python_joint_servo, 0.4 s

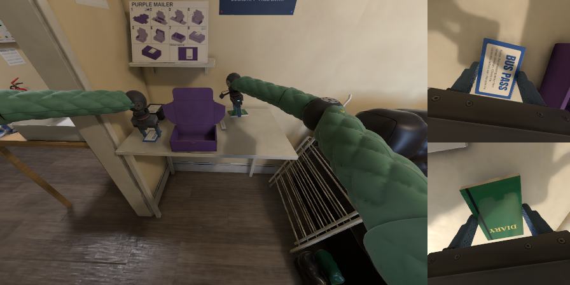R joints 90 15 -89 53 -103 94 -67, 1042 -107 60, 6 -21 -98, 97 25 0, 79. L joints 111 61 -118 112 86 -70 50, 761 371 54, 21 0 -98, 1 -100 0, 69. Torso joints 527. Base. Camera 152 10 498, 78 4 -62, 5 -100 0
right.servo_j([1.563, 0.262, -1.557, 0.927, -1.789, 1.648, -1.161])
right.gripper.move(0.079)
left.servo_j([1.944, 1.067, -2.055, 1.947, 1.507, -1.224, 0.880])
left.gripper.move(0.069)
torso.move(0.527)
base.move(0.000, 0.000, 0.000)

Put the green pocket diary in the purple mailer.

right.servo_j([1.582, 0.503, -1.556, 1.358, -1.782, 1.602, -1.499])
right.gripper.move(0.069)
left.servo_j([1.943, 1.068, -2.056, 1.944, 1.508, -1.222, 0.876])
left.gripper.move(0.059)
base.move(0.000, 0.000, 0.001)
